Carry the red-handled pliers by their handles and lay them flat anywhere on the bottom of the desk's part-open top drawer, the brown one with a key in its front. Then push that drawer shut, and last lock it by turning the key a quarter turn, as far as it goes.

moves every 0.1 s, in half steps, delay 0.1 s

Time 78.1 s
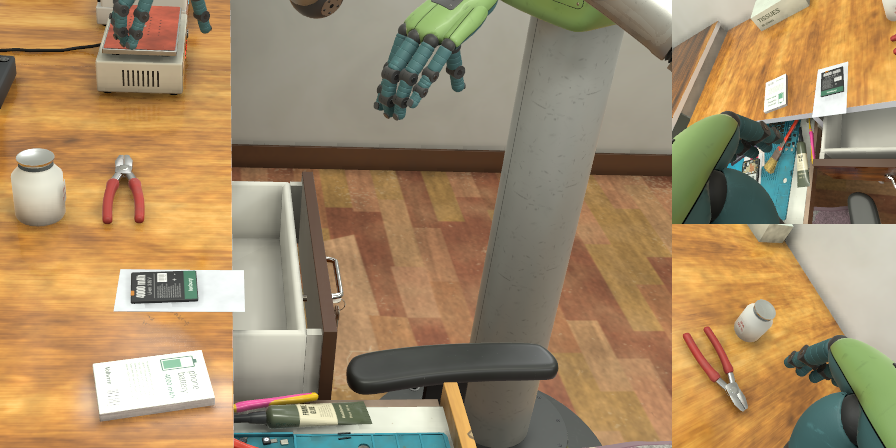C531 R450622569500600500422500438096t515488623i521606624m504606625r487607622l472604602e500627642 L533615514500600499579500562096t515512623i521394624m504394625r487393622l472396602e624596491

hold
Rm500498500
Ri498500500m500481499r500489501l500498501
Ri496500500m500456485r500458494l502476507
Ri495500500m502445462r502437467l506446496
Rm502460457r503450448l507440468
Ri498500500m502483470l505463455
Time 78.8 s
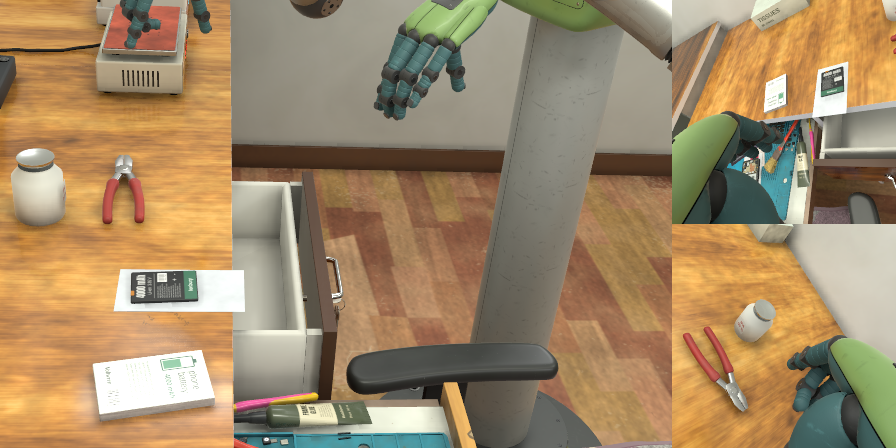C531 R450622569500600500421500438076t515488623i517605624m505552599r489549602l476561605e500627642 L533615514500600499579500562096t515512623i521394624m504394625r487393622l472396602e624596491

Rr501497480l501490465
Rm500499494l500500486
Ri500499500m500500495r500501495l500501494 Lr500501500
R499504496500502500500t500504501i500496501 L496508498500502500500t500499500i500501500m500501500l500501500
R496510490500504500500t500510503i500490503m500500497l501500497 L490520498500506500500
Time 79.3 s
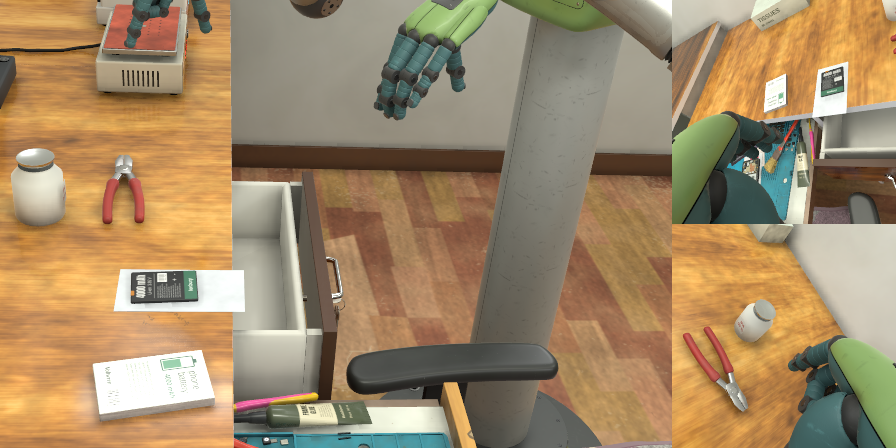C531 R450622569500600500421500438071t515488623i515604624m506543575r490540568l478539561e500627642 L533615514500600499579500561096t515512623i521394624m504394625r487394622l472396602e624596491

R491520481500510500500t500502501i500498501m500500499l500500499 L479540498500512500500t500496501i500503501m500504500r500503500l500502501
R487532471500514500500t500501500e505500487 L468564494500518500500i500503501m500501500r500501500l500499500
R486542461500518500500t500501500i499500500m500500501e495492491 L458584493501522501500t500495501i500505501m500505500r500505500l500502502
R482550454500522500500t500512502i500488502m500500499r500500498l500500499e486484494 L452592492501526501500t500494501m500501500r500507500l500506503
R479554451500526500500t500504500i500497500m500500501r499500500l501500500e485478489 L451596491500528500500t500485502i500507501m500503500
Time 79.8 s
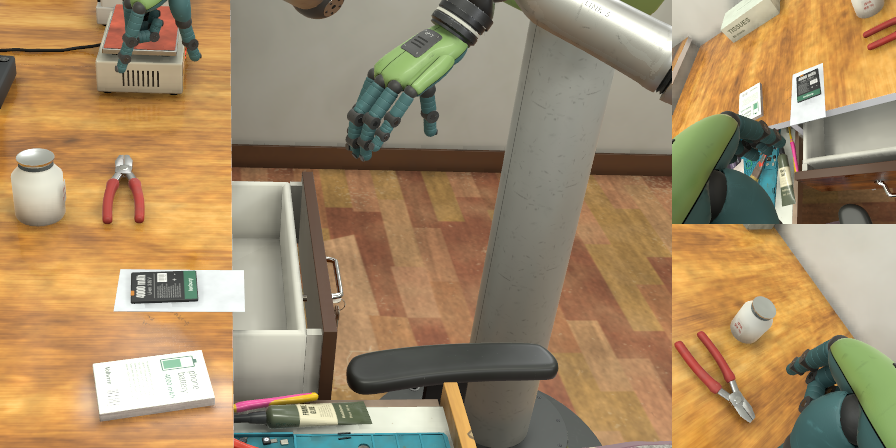C531 R447631561500600501414501449062t515494625i515599626m506543574r490540566l478539559e501626639 L525631513500600500588500548092t515506624i521400626m504398625r488398622l472398604e624601493

R478556450499528501500i500500499r500500501e490478477 L450596489500528503500t500497500i500504500m500504500l501500500
R478556450499526501500t500498498i500502498r500500501e503484462 L451594491500526503500t500499499i500503499m500505500r500504500l500502501
R478556450499524501500t500502499i500498499 L451596491501526501500t500501499i500502499m500505500r500504500l500504502
R481550452500522500500t500504500i500496500 L452592489501526501500t500497500i500504500m500505500r500505500l500507503
R485544460500520500500t500506500i500494500 L455588490500524503500t500496500i500504500m500505500r500504500l500501501
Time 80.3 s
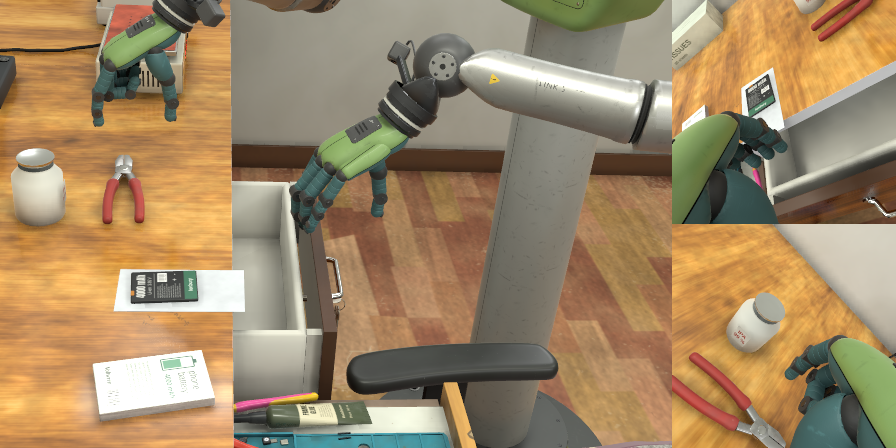C531 R441646548500600500404500471054t515500624i515593625m506543575r490540566l479539559e500621631 L511658511501600500597499524079t515499624i521406625m504404625r488406622l472404607e619610497

R487532468499516501500t500503500i500498500 L464570493499520501500i500504500m500505500r500503500l500502501
R491524481499510501500t500510500i500490500m500500498r500500499l500500499 L475546496499514501500t500495500i500503500m500501500r500502500l500502501e478506509
R496512490499506501500t500502500i500498500m500501500r500501500l500500501 L487520498t500486500i500508500m500504500
Rt500509500i500490500m500500499r500500499l500500499 L496508498t500501500i500500501m500502500
R500500500500500500500t500498500i500503500m500500501r500500501l500500501 Li500498500
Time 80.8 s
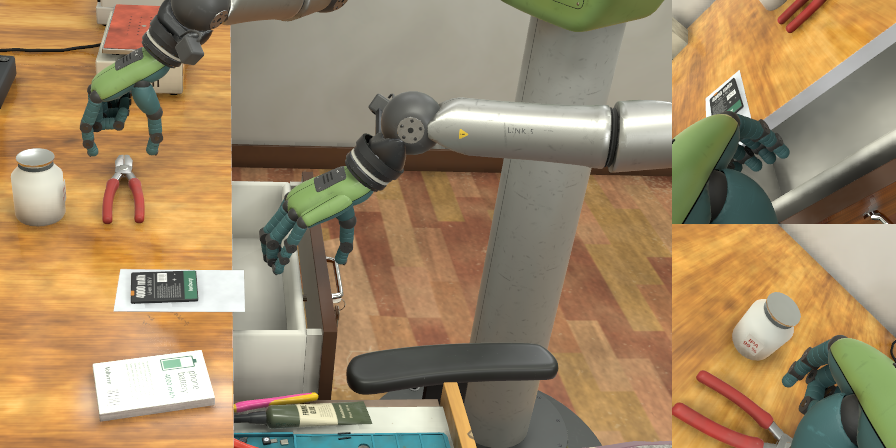C531 R439653541500600500402500482042t515508624i515585625m506544574r490540566l479539559e503617621 L504672509500600500599500511061t515489625i521415625m504410625r488410622l472408608e612614501

Ri500503500
hold
hold
R500506500 L500506500
R500516500 L503520500
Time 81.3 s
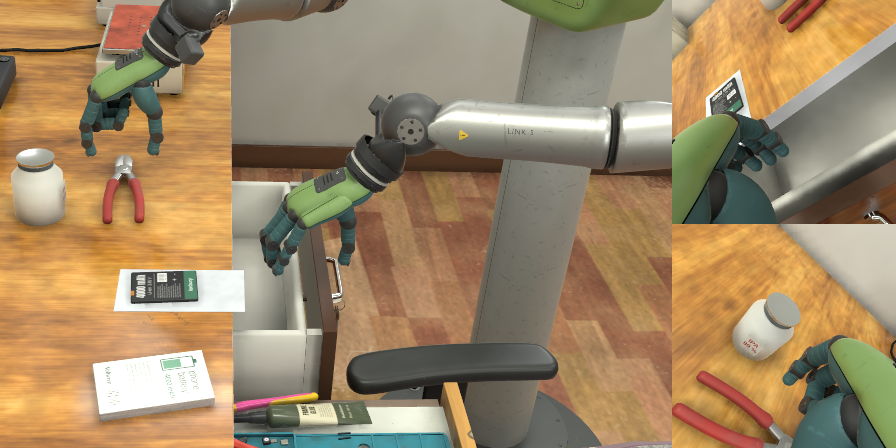C531 R439653541500600500402500482044t515506624i515587625m506543574r490540567l479539560e503617621 L504672509500600500599500511070t515496625i521411625m504411625r488410622l472408608e612614501

R501530499 L503540500
R501542499 L503558500
R500542500 L508558500
R500534500 L520546501
R501528499 L530524503
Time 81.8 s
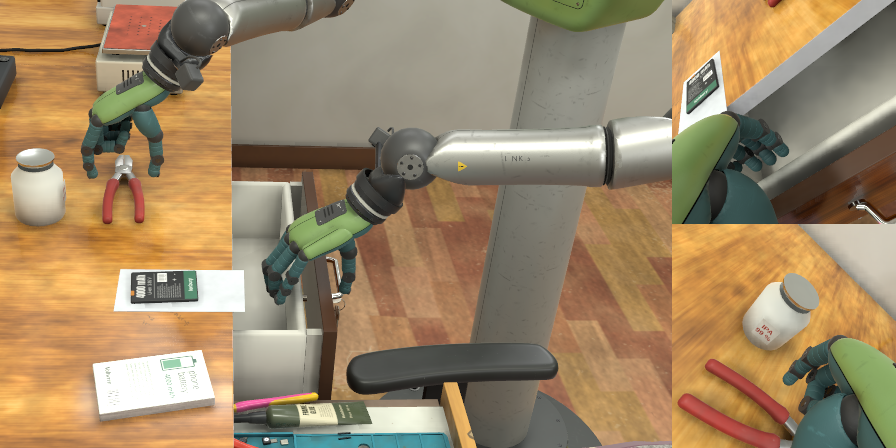C531 R439662541500600500402500482044t515506624i515587625m506543574r490540567l479539560e504619621 L506684510500600500599500511070t515496625i521411625m504411625r488410622l472408608e613618503

R500528500 L535510503
R500524500 L535502503
R501520501 L537504504r500504500
R503514500 L528504504i500505501m500505500r500505500l500502501
R500506500 Lm500506500
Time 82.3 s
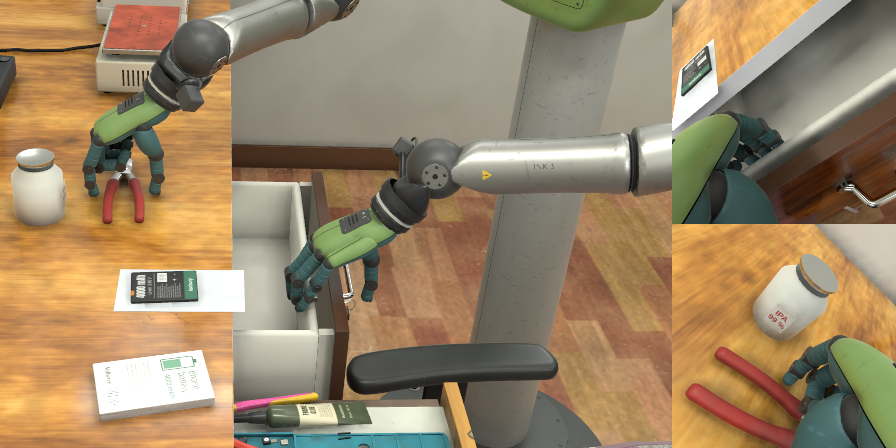C531 R439668541500600500402500482044t515506624i515587625m506543574r490540567l479539560e506620621 L514686510499600500599501510074t515496625i521407625m504407625r487407621l472407608e620619503

L508502500i500506501m500506500r500506500l501503501
Li500506500m500507500
Ri500501500 Li500506500r500506500
Li500506500r500506501
Lm500507499
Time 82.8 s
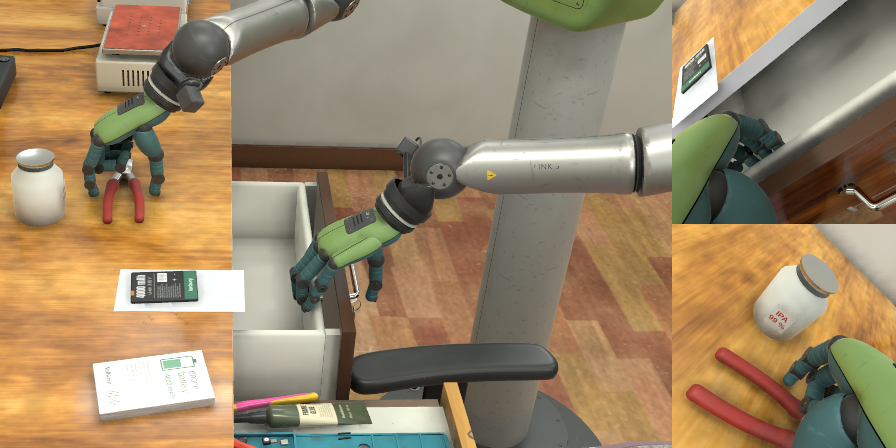C531 R439669541500600500402500482044t515506624i515587625m506543574r490540567l479539560e506620621 L515686510499600500599501510072t515496625i521410625m504409626r487409621l473409608e622619502

Rt500503500i500497500 Li500506500r501506500
Rt500505500i500495500
Ll500501500
Ri501495500
Rt501505500i501495500
Ri501495500 Lm501506500l500502501
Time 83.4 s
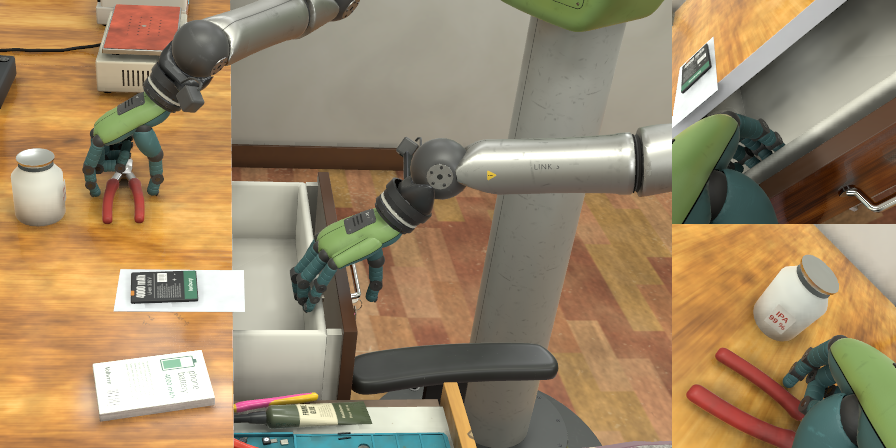C531 R439669541500600500402500482041t515508624i514584625m506543574r490540567l479539560e506620621 L515686510499600500599501510070t515496625i521411625m504411625r488411621l473410609e622619502

Ri500494500
Rt500505500
Ri500495500 Lr500504500l499500500
Rt500504500i500495500 Ll499499500
Rt500504500i500495500 Lm500505500
Rt500504500 Li501504501l499498499
Rt500505500i500495500 Lr500503500
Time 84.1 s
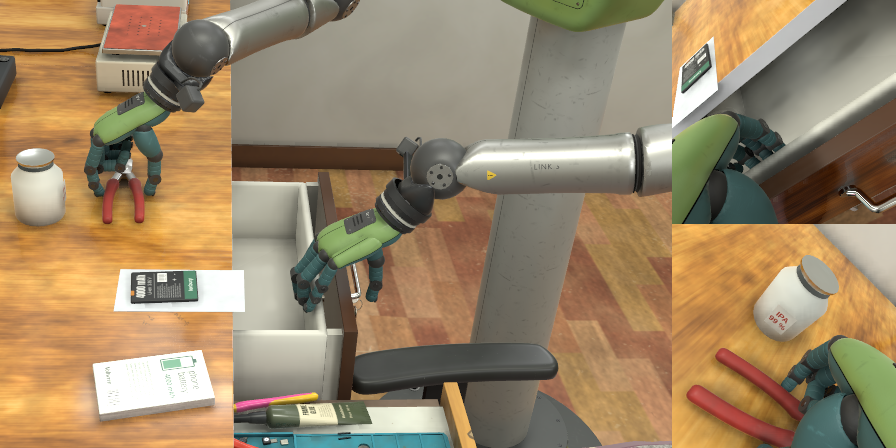C531 R439668541500600499402500482033t515513624i514579625m506543574r490540567l479539560e506620621 L515686510499600500599501510070t515496625i521411625m504411625r488411621l472409609e622619502

Ri501500500 Li500503500m500505499l500499500
Rt500505500 Ll501501500
Ll501501500
Rt500505500 Ll500499500
Lm500505500r500503501l500501501
Rt500501500 Ll500501501
Rt501512498i501488499m500500499r500500498l500500499 Ll500501500
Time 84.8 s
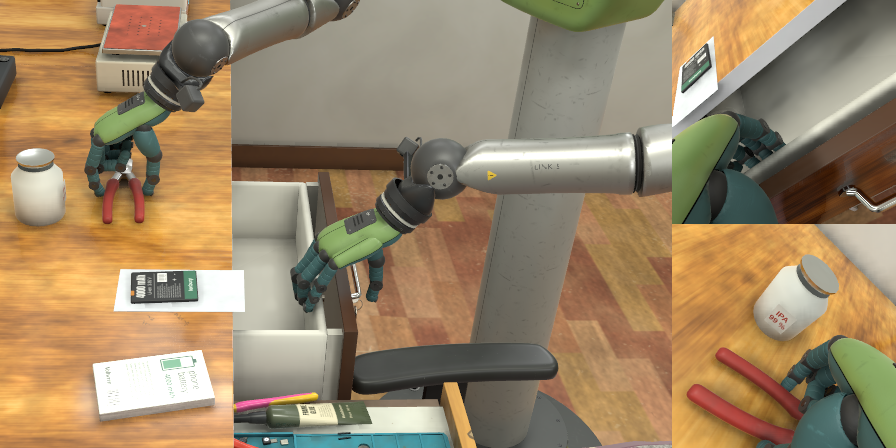C531 R439668541500600500402500482031t515516625i515579625m506543574r490540567l479539560e506620621 L515686510499600500599501511070t515496625i521411625m504411625r487410622l473408608e622619502

Rt502525494i503475495m500500497r500500497l501500497 Lr500503500l500499500
Rt503535490i504466490r500500497
R501504501m500500497r500500497l501501497 L503502500l499498499
R501494501t502534490i504465489m500500497r500500497l501500497 L494496500m500504500
R501478501t503533490m500500497r500500497l500500498 L489484500
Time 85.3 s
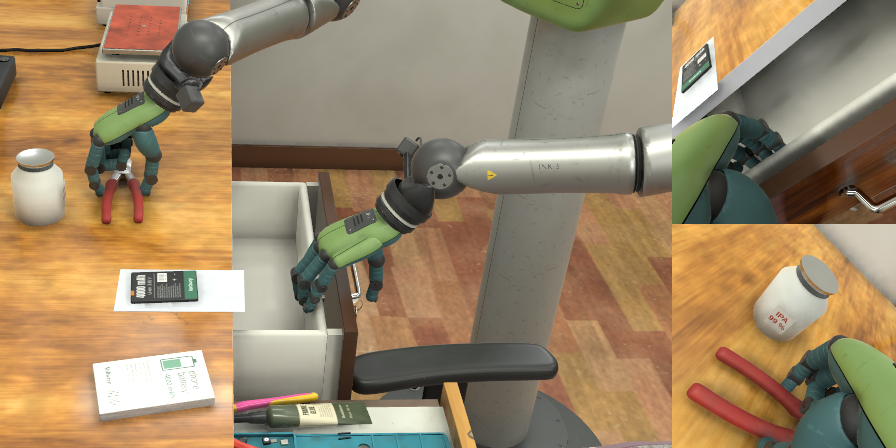C531 R439668541500600500402500482026t515519624i515577625m506544571r490540563l479539557e506620621 L515686510499600500599501511070t515496625i521411625m504411625r487411622l473409608e622619502

R503452500t503534490m500500497r500500497l500500498 L489458500m500503499r500501499l500501501
R513436499 L492436497i500498500m500499500r500498500l501502501
R540444502500502500500t503535489i506467490m500500497r500501497l500501498 L495428480i500497500m500497500r500497500l501501501e501464477
R569460502 L499428460m500496500l500499500
R591480501501504499500m500500497l500501498e522534515 L499436436
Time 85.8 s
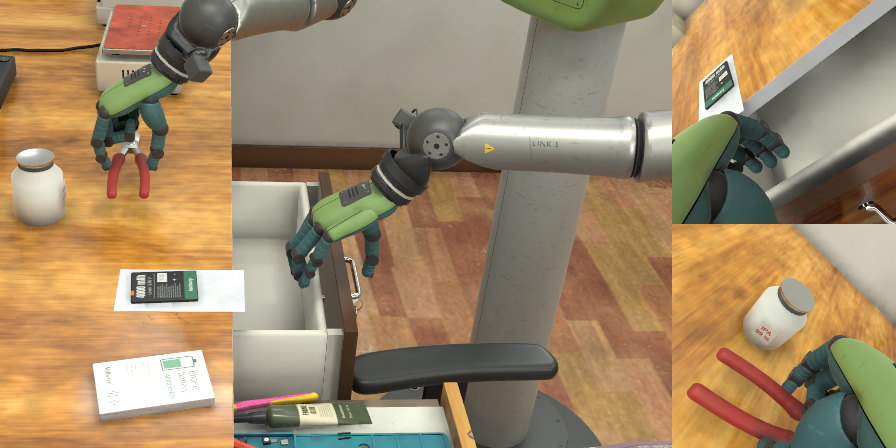C531 R443657541500600500402500482027t515518624i514576625m506544567r490540559l479540553e505621622 L512674508500600500599500511068t515496625i521412625m504413625r487411622l473409609e620614499

R599494501501506499500r499501498e528536513 L498446421
R606502500t503534489m500501498l500501499e536540510 L497450411
R606502500500504500500e541536506 L497452414
R608502502500506500500t504534489r500502499l500501499e542534502 L498452418
R605504502501506499500e540528499 L499458428501500501500
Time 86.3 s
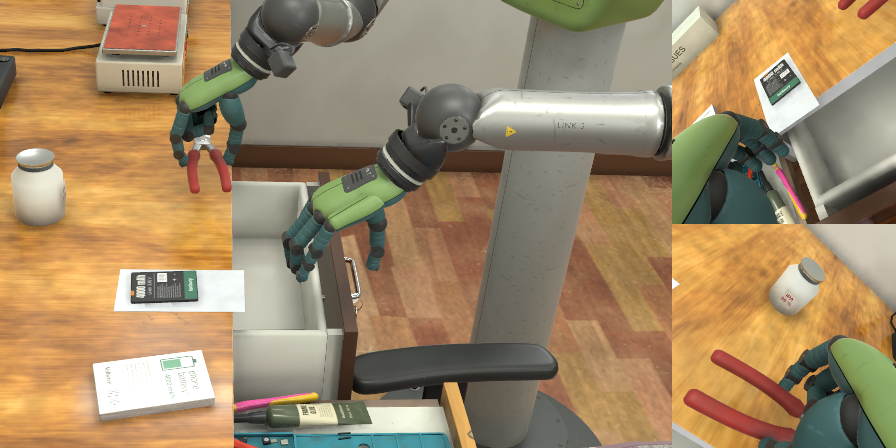C531 R470655542500600500401500486027t514519624i517577625m506544563r490541556l478541551e514631626 L511659487500600500599500511070t515496625i521411625m504411625r487410622l472408608e620604495

R588514501e522516504 L499470449
R562528500501502499500e511512509 L498484472
R534532501e510510507 L499494487
R514528501t506534489e508508506
R503518500 L500500500
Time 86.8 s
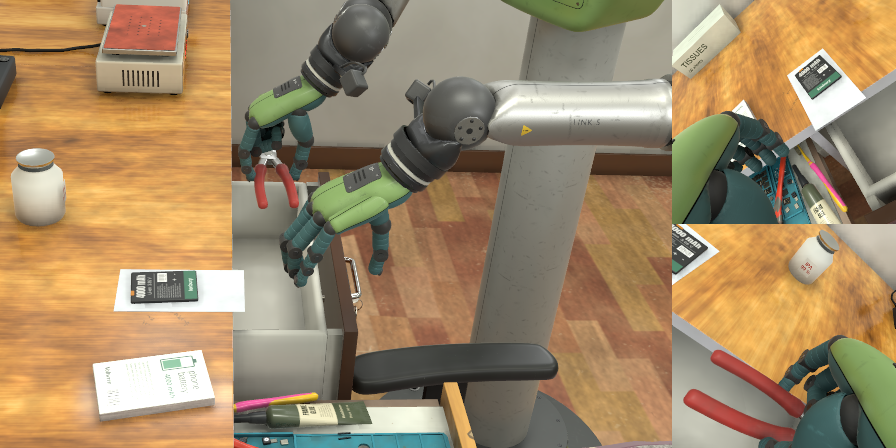C531 R490660542500600500401500489027t514519624i517577625m506545563r490543556l478542551e520637627 L511652475500600501599500511070t515496625i521411625m504411625r487410622l472408608e618601493

hold
hold
hold
R499510499 L500500500
R497526500
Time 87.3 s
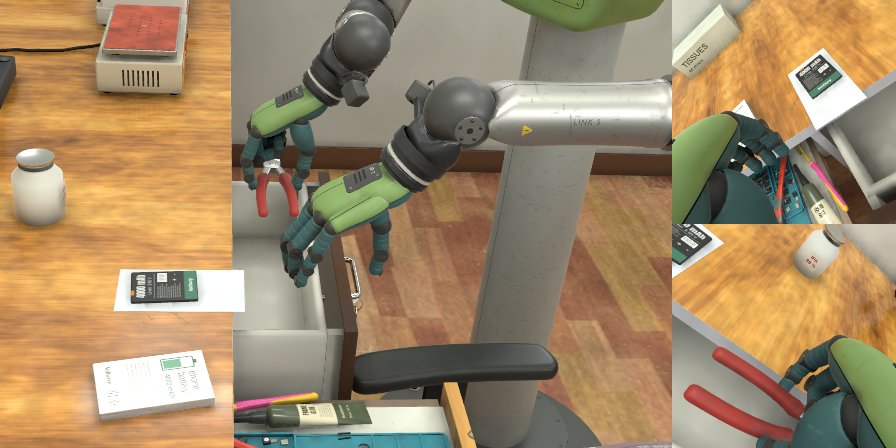C531 R490662542500600500401500489027t516519624i517577625m506545563r490543556l478542551e521637628 L511652475500600500599500511070t515496625i521411625m504411625r487410622l472408608e618601493

R497542500
R497554500
R500558500
R500556500
R499558501
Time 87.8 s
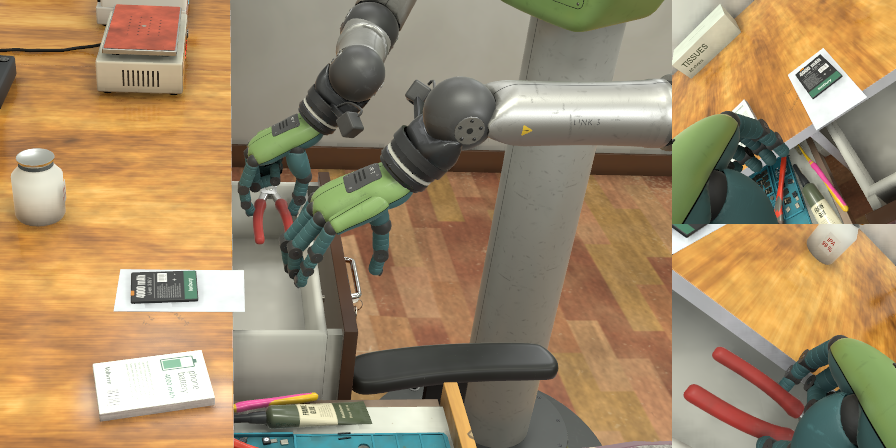C531 R489674542500600500401500489027t516519624i517577625m506545563r490543556l478542551e523640629 L511652475500600500599500511070t515496625i521411625m504411625r487410622l472408608e618600493

R497558500e505506506
R493558498e503502503
R489556500e504502499
R492552500e504502499
R494548500e496496498
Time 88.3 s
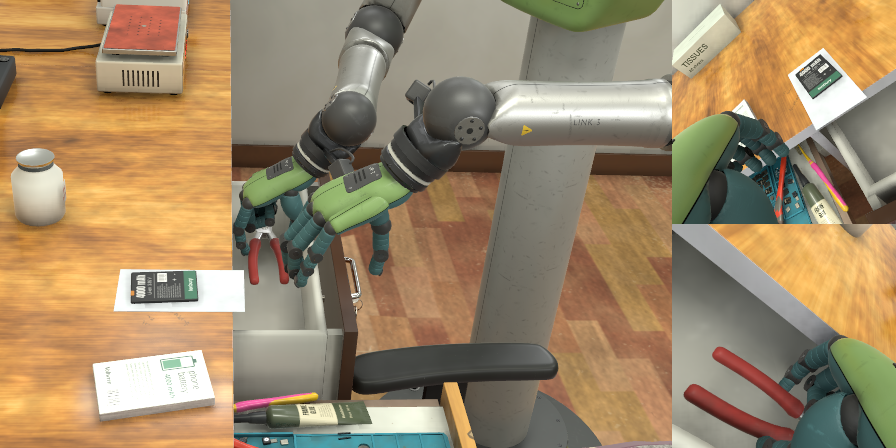C531 R488691542500600501401500489027t516519624i517577625m506545563r490543556l478542551e525641630 L511652475500600500599500511070t515496625i521411625m504411625r487410622l472408608e618600493

R496538498e487492498
R496528498e492494497
R497524500e500498497
R500520500e503500497
R501510501
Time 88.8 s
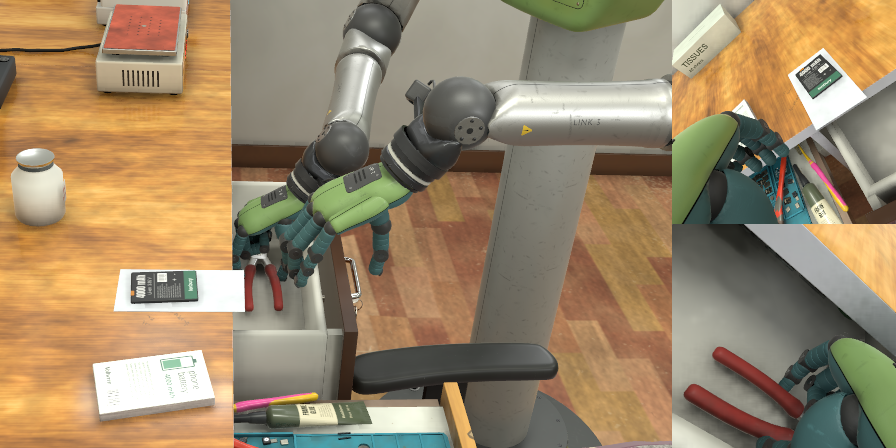C531 R487701542500600500401500489027t516519624i517577625m506545563r490543556l478542551e524640629 L511652475500600500599500511070t515496625i521411625m504411625r487410622l472408608e618600493

R500502500
Rt505534489
R500500500
Rt503526493i501474493
Rt500509499i500491499
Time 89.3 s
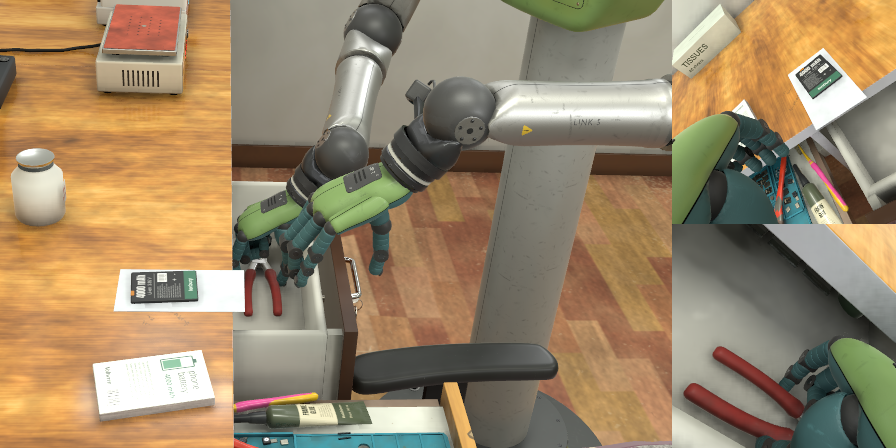C531 R487703542500600500401500489027t517519624i517577625m506545563r490543556l478542551e524640629 L511652475500600500599500511070t515496625i521411625m504411625r487410622l472408608e618601493

Rt499500500i501500500
Rt499499500i501501500
Rt499499500i501502500
Rt499498500i500502500
Rt499494499i500505500m500500502r500499501l500499501
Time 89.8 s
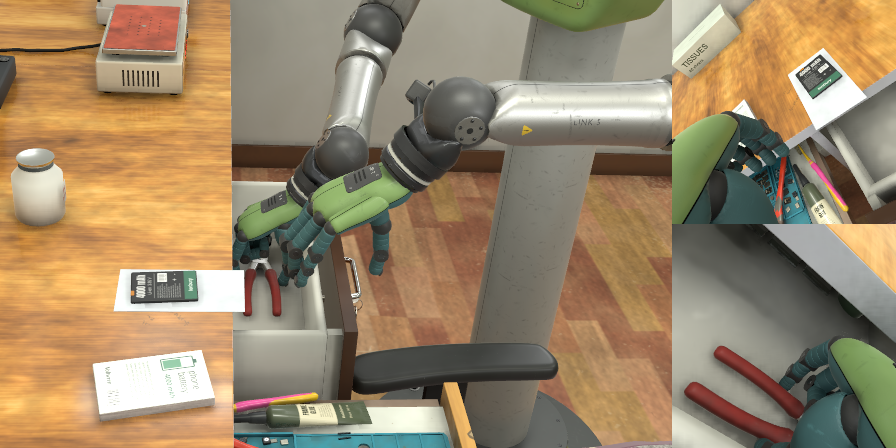C531 R487703542500600500401500489031t517516625i517579625m506545563r490543556l478542551e524640629 L511652475500600500599500511070t515496625i521411625m504411625r487410622l472408608e618601493

Rt499493500i499506500m500499506r500499502
Rt499496500i499503500m500498507r500498506l501498505
Ri498499500m500499507r500499504l501499504
Rm500500505r500497504l501499506
R500490500r500498503
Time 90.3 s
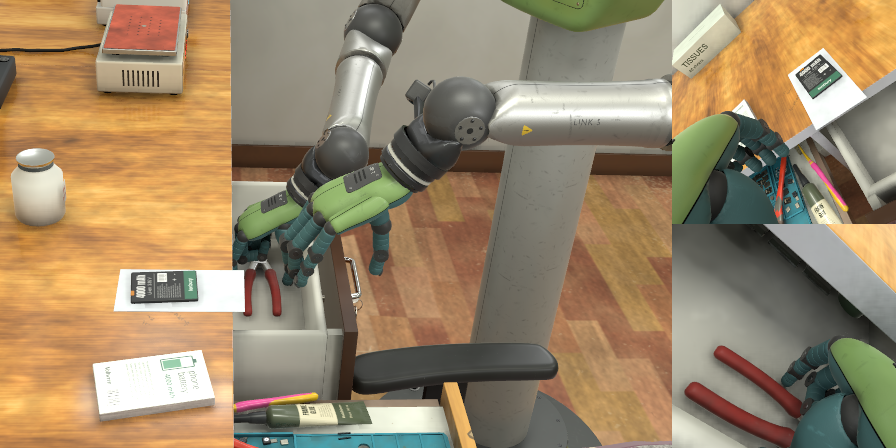C531 R487703542500600500401500489039t516510624i516584626m506543571r490541560l478540555e524640629 L511652475500600500599500511070t515496625i521411625m504411625r487410622l472408608e618601493

R500480500t500503500i500498500m500501502r500500505l500499504
R501470501t500504500i500496500r500501503
R503466500t500512499i501489499m500500498r500501500l500500499
R503466500t500503500i500496500m500500501r500500501l501500500
R503466500t500503500i500496500m500500501r500500501
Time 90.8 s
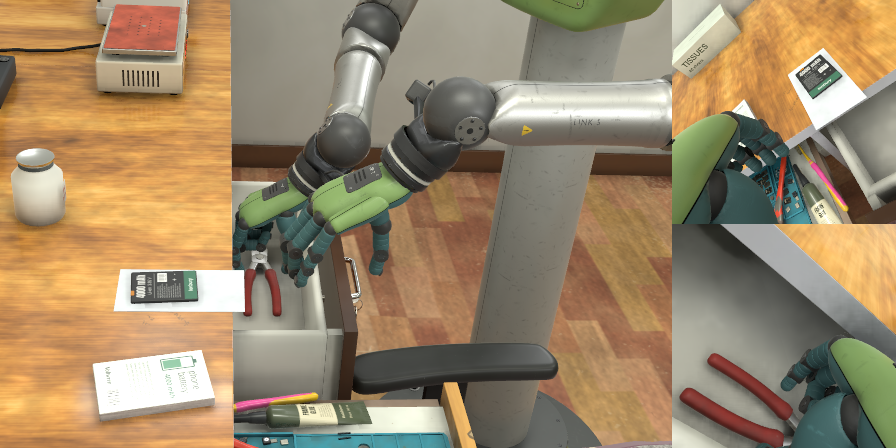C531 R487697542500600500401500489031t515515624i515578625m506544574r490540565l478539559e523640630 L511652475500600500599500511070t515496625i521411625m504411625r487410622l472408608e618601493

R506466500t500512498i501487498m500500499r500500499l500500499
R507464499t500503500i500495500m500500501r500500501l500500501
R507458502t499503500m500500501r500500501l500500501
R507450502t500502500i500498500m500500501r500500501l500500501
R506438500t500500501i499499500e485490498
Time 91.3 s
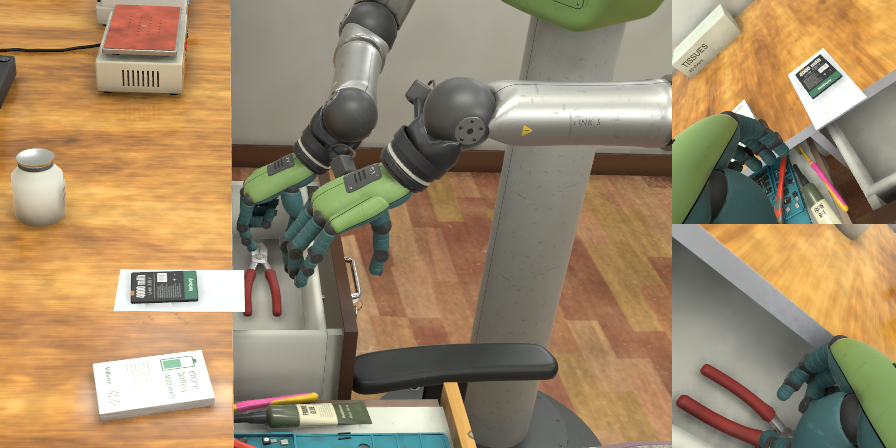C531 R489687542500600500401500489019t515523624i516570625m506543574r490540566l479539560e522640631 L511652475500600500599500511070t515496625i521411625m504411625r487410622l472408608e618601493

R503430500t500503500i499496500e482486495
R500426500i500499500e482486492
R501430501t501511498i502490498m500500498r500501498l501500498
R500448500t500501500i500499500m500501500r500501500l501500500
R500468500t500503499i500497499m500500501
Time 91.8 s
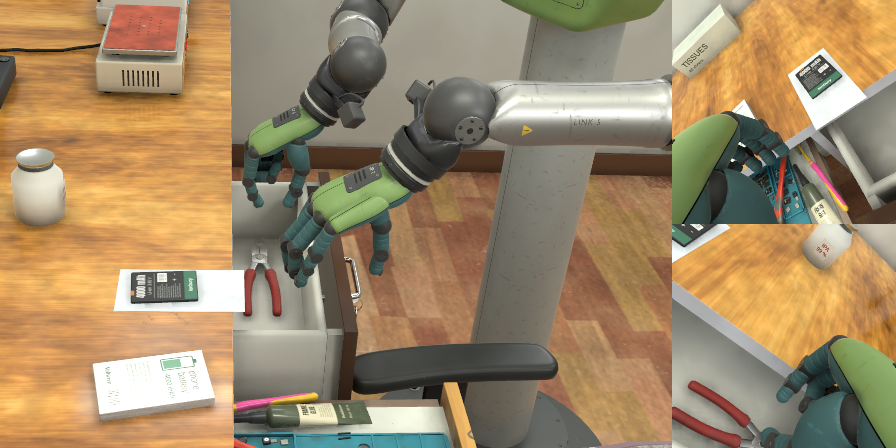C531 R490668542500600500401500489011t515528624i516565625m506543574r490540565l479539559e518637629 L511652475500600500599500511070t515496625i521411625m504411625r487410622l472408608e618601493

R501486499t501511497i501489497m500500498r500500498l500500498
Rt500500501i499500500m500500501r500499500l499500500
R500500500t500506499i500495499m500500498r500500499l500500499
Rt499493502i499508502m500500502r500500502l500500501
Ri499506502m500500501
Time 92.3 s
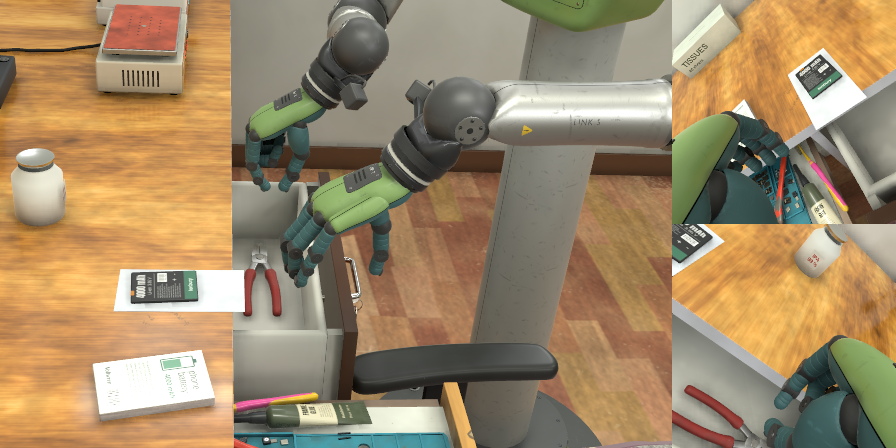C531 R490664542500600500401500489003t516534623i516559624m506544573r490540565l478539559e518636628 L511652475500600500599500511070t515496625i521411625m504411625r487410622l472408608e618601493

Lt500501500i500497500m500499500r500501500
Lt500506500i501492501m501495501r500516496l501508502
Lt500512500i502490501m501489501r501541479l504532499
Rt500499500 Lt500514498i502487498m502486500r502546456l507551478
Lm502489499r502528453l505542455
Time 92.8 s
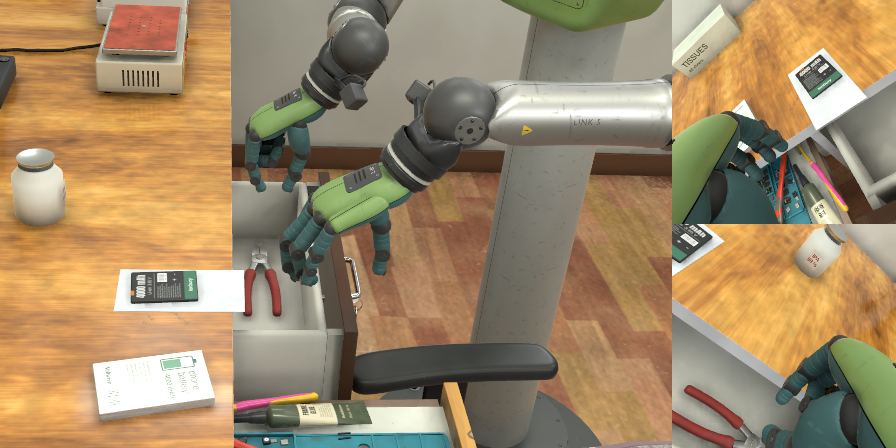C531 R490664542500600500401500489010t515529624i515565626m506544574r490540566l478539559e518636628 L511652475500600500599500511084t515503625i522403626m505405626r487431616l474421611e618601493

Lr501509472l502517456
Ll500501477
Lm500499500r501500498l500498492
Lr501500498l500499497
Lr500500498
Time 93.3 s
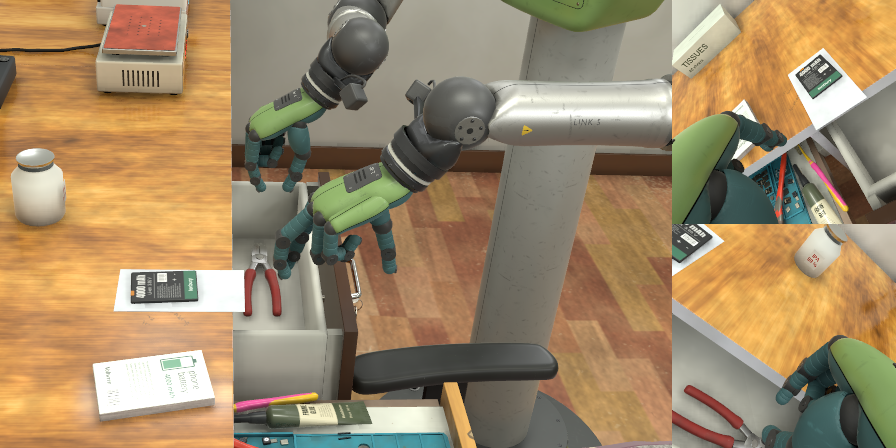C531 R490664542500600500401500489011t515528624i515565626m506544574r490540566l478539559e518636628 L511652475500600500599500511096t515512623i523398626m507394625r490460570l479461562e618601493

Lt500496501i501499499m500502500r500500496
R507500505 L499502501501496501500t500487502i501504500m500507500
R521502511499500501500 L497504506506488503500t500483501i501509499m500512500
R543508523498498504500 L497506508511480503500t500486501i500506499m500512500
R565512538500496506500 L495510513515472505500t500488500i500504498m500512500
R581514547498494507500e521532546 L495512515517468506500t500487500i500506499m500512500
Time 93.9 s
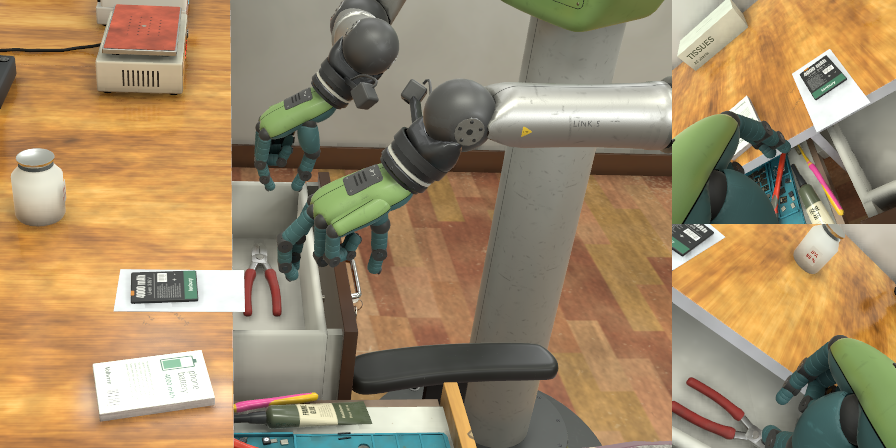C531 R494664545499600499401499489011t515528624i515565626m506544574r490540566l478539559e519638631 L511653476498600505598501519074t515496624i524408626m507405625r490460566l478461560e618602494

R590516551498494507500 L495512515515468508500t500487500i500511500m500512500
R593518554498492507500 L495510513515468508500t500489500i500512500m500512500
R591518552500492508500t500501500i500499500 L497512514517468506500t500491500i500512500m500512500
R581536547500494508500e528524542 L495512515517468506500t500491500i500512500m500512500
R564562537500492508500i500498500e522520545 L495512515515468505500t500491500i500512500m500512500
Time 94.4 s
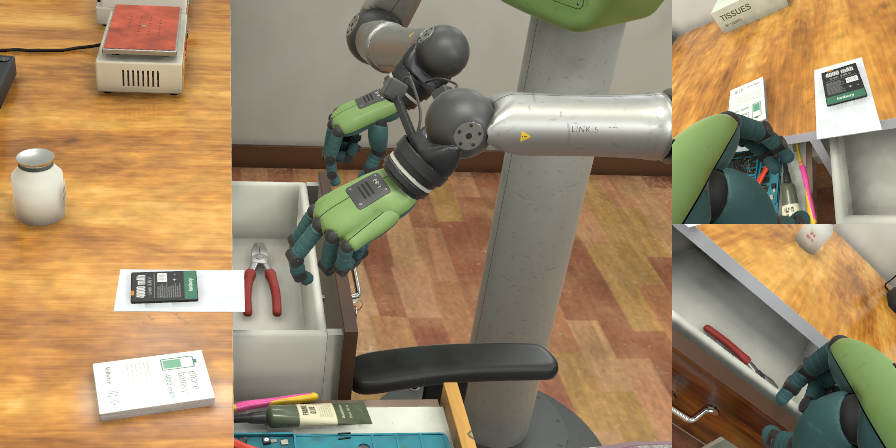C531 R518669559491600497402491482011t515528624i515565626m506544574r490540566l478539559e527647644 L509656481488598518587502548040t515479625i524422626m506424625r490460566l478461560e621606495

R536586524500492508500t500502500i500497499e516516545 L495512515515468505500t500497500i500511500m500505500
R508600509500492508500t500499500i500499500e511510536 L495512515517468506500t500496500i500506500m500505500
R491604502498494507500t500501500i500498500e507506526 L495514515517468506500t500496499i500502499m500502499l501500499
R489598500498494507500t500507498i501493498m500500499r500500499l500500499e506504516 L495514515517468506500t500500499i500501500m500501500
R482576498500494506500t500503500i500499500m499500500r499500500l500500501e500500508 L496512517517470506500t500497499i500503500m500502500
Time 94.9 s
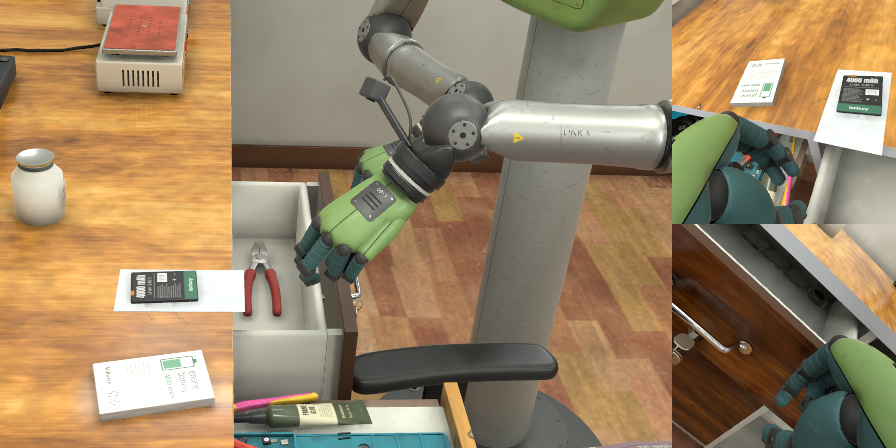C531 R526692564483598496405482476009t515529624i515562625m506544574r490540566l478539559e531651654 L507659485475593527569497573019t515470624i524436625m506436625r490460566l479461560e622611498

R469548496498496504500t500503499i500497499m500500499l501500500 L495512515517470506500t501490498i499507499m500505499r500499498l500500498
R455522495t500496501i499503501m500500501l501500501 L496514517517468506500t500502501i500501500m500501500r500500499l500501500
R444506495t500500501i500499500 L496512517517468506500t499503501i500498500r500500501l500500501
R429500494t501506499i501494499m500501499r500500498l500500499 L495512515515468505500t499505501l500500501
R411500492t500501500i500502500m500502501r501500500l500500499e459482500 L494514517515468505500
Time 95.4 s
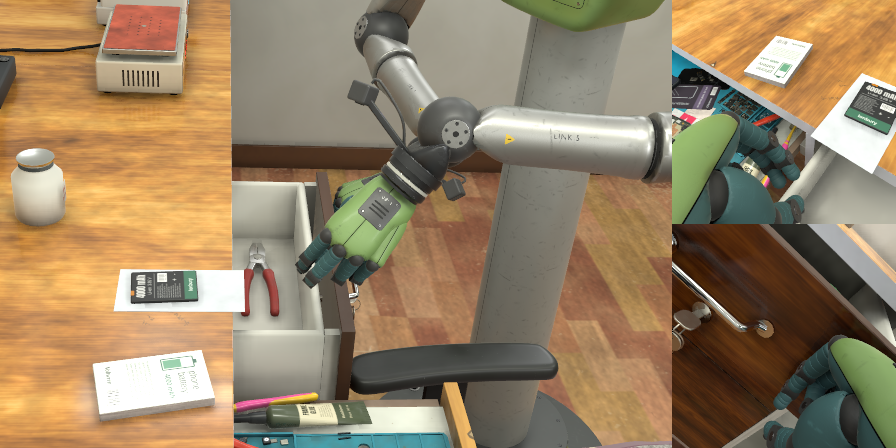C531 R517703563480598494406479473004t515532624i516559625m506542572r490540566l479539560e529650656 L506662490460586531544488589015t515468624i523439625m507438625r490460565l479461559e622618502

R403500492m500502504l500500501e455478498 L493514520517468506500
R404500490m499503505r500500501l500500501e459478497 L495514515517468506500
R406500492m499503505e463480496 L495516518518470505500
R411500492m499504505e466480493 L493516520518470505500
R424500491m500503504 L492522521521470505500
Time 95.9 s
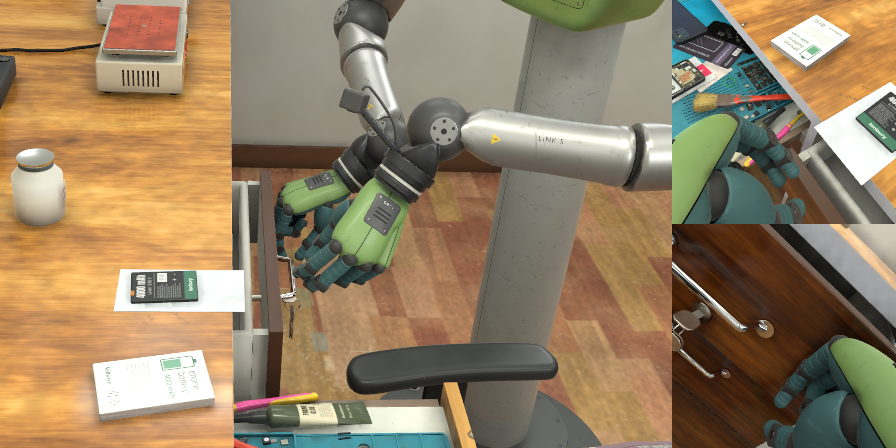C531 R495704561479598494406478473004t515533624i516561625m506542572r490540566l478539560e520645655 L504665494446579530517475595017t515469624i523437625m507437625r490460566l479461560e620625507

R441500495 L491522522522472504500
R455498495m499503503 L492526524525476504500
R459498497 L490528525527476505500
R462498497m499503504 L490532525527478505500
R466498496m500504504 L489534524529482506500e492518521
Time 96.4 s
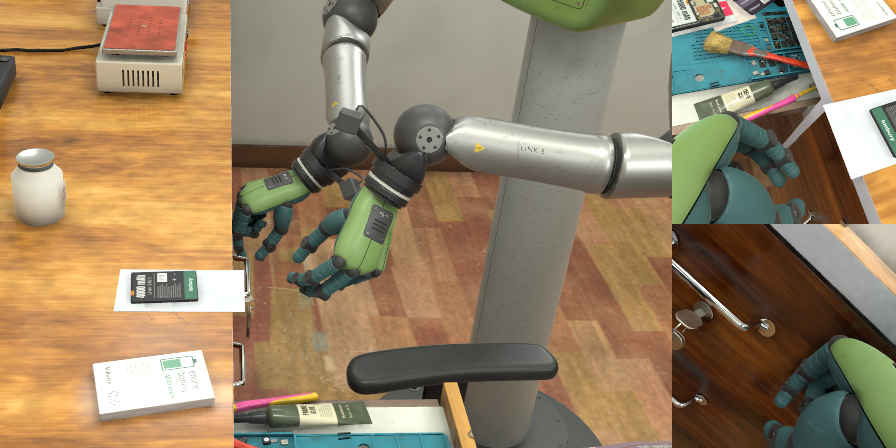C531 R481704560479598494406479473004t515533624i516561625m506542573r490540566l478539560e515642653 L502671501435569531494454589017t515469624i523437625m507437625r490460566l479461560e616632514

R466498496m500504504 L488538525532484506500e493516520
L488540525531486507500
R479496500i499502501m499506507 L486542526532490508500
R491492502i499503501m499507508 L487546528535492509500
R514478509 L485546528535494509500
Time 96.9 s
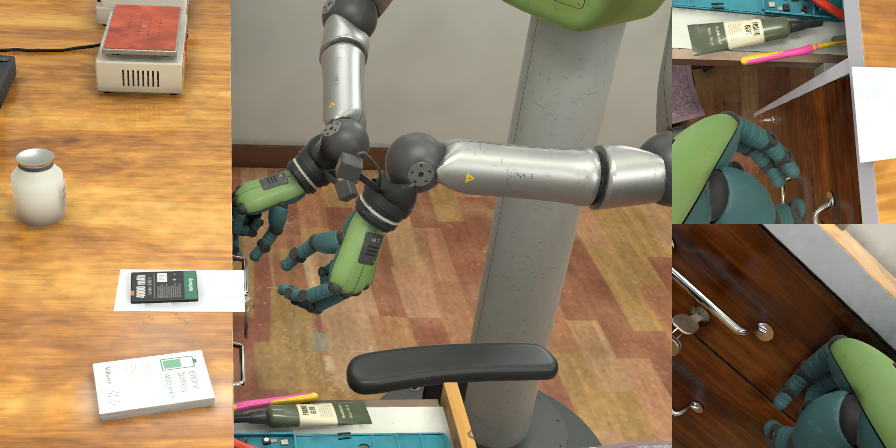C531 R480704559478597493406477474002t515533624i516560625m507540570r490540566l478539560e515642653 L499681509426554539486430570017t515469624i523437625m507437625r490460566l479461560e615637521

R537460517m499507507e495500524 L486548529535498509500
R544444533i500499500m499506505e488496541 L487546528535500509500
R530430548m500499499 L489548526534500510500
R516420559m500496496 L488548525534500510500
R507416561 L486548526535502509500
